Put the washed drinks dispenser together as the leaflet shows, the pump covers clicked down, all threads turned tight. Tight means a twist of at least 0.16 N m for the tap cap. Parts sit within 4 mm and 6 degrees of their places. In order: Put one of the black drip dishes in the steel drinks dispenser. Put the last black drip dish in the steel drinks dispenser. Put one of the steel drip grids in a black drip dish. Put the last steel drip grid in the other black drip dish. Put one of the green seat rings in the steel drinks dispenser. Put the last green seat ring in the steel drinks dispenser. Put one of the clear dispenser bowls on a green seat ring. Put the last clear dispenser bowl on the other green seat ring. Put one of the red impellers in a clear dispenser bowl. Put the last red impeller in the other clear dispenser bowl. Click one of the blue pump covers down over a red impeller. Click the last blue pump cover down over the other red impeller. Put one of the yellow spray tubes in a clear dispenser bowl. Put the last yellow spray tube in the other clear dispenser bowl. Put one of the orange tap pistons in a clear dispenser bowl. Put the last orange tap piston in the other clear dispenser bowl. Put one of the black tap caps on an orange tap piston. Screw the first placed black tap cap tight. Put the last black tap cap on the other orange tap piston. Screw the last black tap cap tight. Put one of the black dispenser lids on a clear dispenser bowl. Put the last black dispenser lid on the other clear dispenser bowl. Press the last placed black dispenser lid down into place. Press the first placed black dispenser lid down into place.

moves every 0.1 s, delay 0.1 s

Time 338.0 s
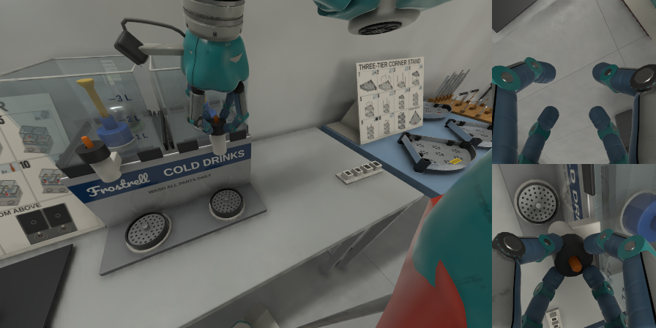C539 R486532318487595528551482584030t500478622i521500622m500521622r479500621e553491342 L384543202500600500578500562045t500530623i529500623m500471623r471500623e384448143 E462540

R500500499t500496500i503500500m500503500r496500501
R500502499i503500500
R500503500501495499500t500498500m500502500
R500501500503477493500r499500500
R500499500506459488500i503500500m500502500r499500500
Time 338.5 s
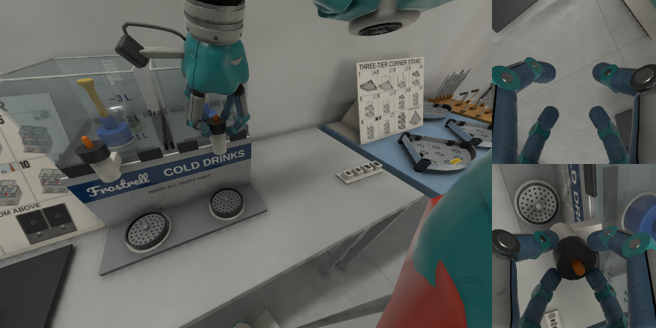C539 R486533317487595528548481586037t500474622i524500623m500525623r475500622e553492342 L384543202500600500578500562045t500530623i529500623m500471623r471500623e384448142 E462540

R500499499507452486500t500499500m500502500r498500500
R501498499506450485500t500498501m500502501
R501498500506450485500i502500501r498500501e499479504
R501499500507450486500
R500499499507450486500m500501499
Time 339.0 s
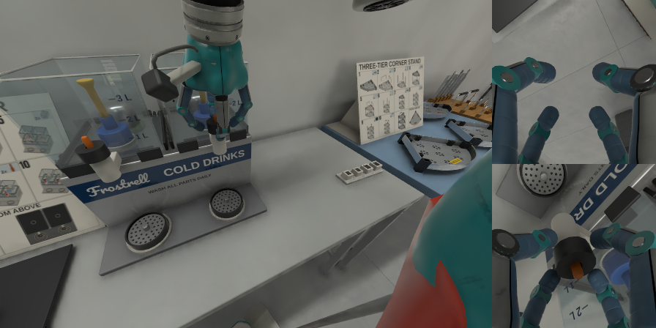C539 R486533318488595528463470588042t500472623i527500623m500527623r473500623e552483344 L384543202500600500578500562045t500530623i529500623m500471623r471500623e384448142 E462540

R500499499506450485500m500501500
R501499500507450485500m500501500
R501498500507450485500
R501498499507450485500
R500499499506450485500e497482501
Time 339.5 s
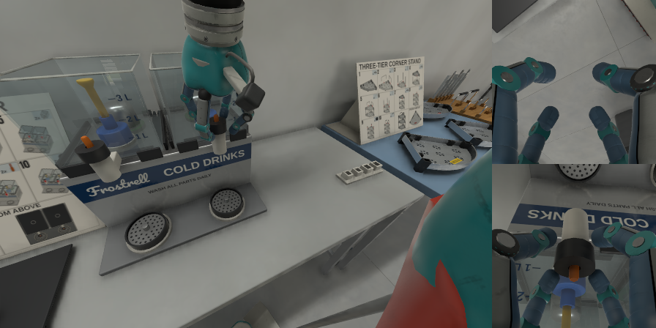C539 R486533318488595528403483517043t500472623i528500624m500528623r472500623e551474344 L384543202500600500578500562045t500530623i529500623m500471623r471500623e384448142 E462540

R500499500506450486500
R500499500507450486500
R501499499507450485500
R501498499507450485500
R501498500507450485500
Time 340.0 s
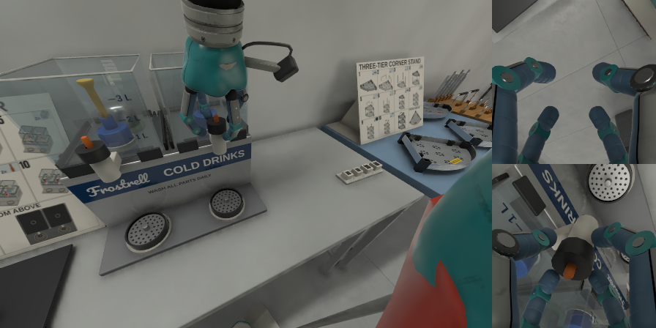C539 R486533317488595529428511432043t500472623i528500624m500528623r472500623e549467344 L384543202500600500578500562045t500530623i529500623m500471623r471500623e384448142 E462540

R501499500506450486500
R500499500506450486500
R500499499507450486500
R500498499507450485500e495485498
R501499499507450485500
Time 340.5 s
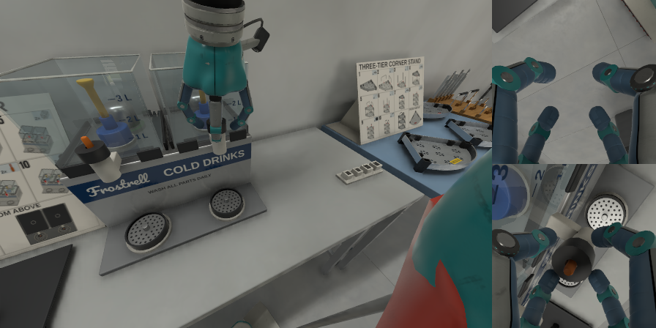C539 R486533318487595529516530406043t500472623i528500624m500528623r472500623e548460344 L384543202500600500578500562045t500530623i529500623m500471623r471500623e384448142 E462540

R501499499507450486500
R501499500506449486500
R500498500506449485500
R500498499507450485500
R501499499507450486500
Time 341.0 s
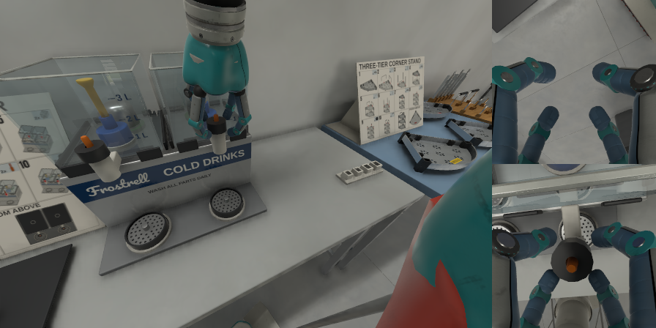C539 R486533318487595528590523463043t500472623i528500624m500528623r472500623e546453342 L384543202500600500578500562045t500530623i529500623m500471623r471500623e384448142 E462540

R501499500506455487500e496487497
R501499500504473492500
hold
hold
R500498500t500505500i494500500m500495500r505500500
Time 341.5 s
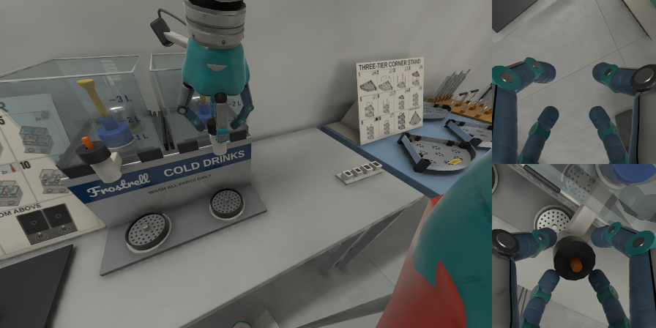C539 R486534318487595529597506524043t500472623i528500624m500528623r472500623e544449341 L384544202500600500578500562045t500530623i529500623m500471623r471500623e384449143 E462540

hold
Rt500505500i494500500m500495500r505500500
Rt500505500i494500500m500495500r506500500
Rt500502500i497500499m500499500r501500500
Rt500504498i492500496m500495497r506500497
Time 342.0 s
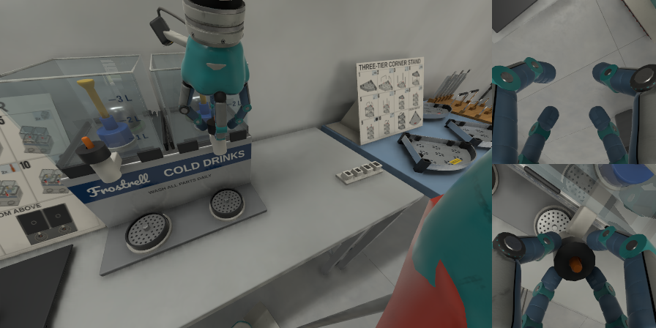C539 R486533318487595528597506524032t500477624i523500624m500523623r477500624e544449341 L384544202500600500578500562045t500530623i529500623m500471623r471500623e384448143 E462540

Rt500505497i490500495m500492496r509500496
Rm500493497
Rt500505498
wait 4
R501498499
hold
hold
R501498499497521506500
R501498499494542513500
R501498499493551515500
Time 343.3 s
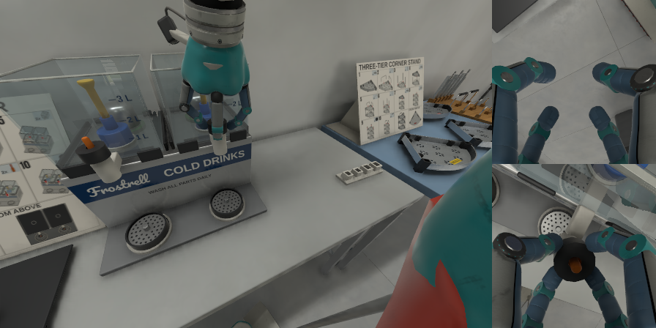C539 R486534318487595528599515493030t500478623i522500623m500521622r478500623e545451342 L384544202500600500578500562045t500530623i529500623m500471623r471500623e384448143 E462540

R500498499493552515500
R500498499494552515500t500506498m500495499
R500498499494551515500t500507497r509499496
R500499499493552515500i492499497r509499496e503510502
R500499500493552516500i492499497m500494498r509499496
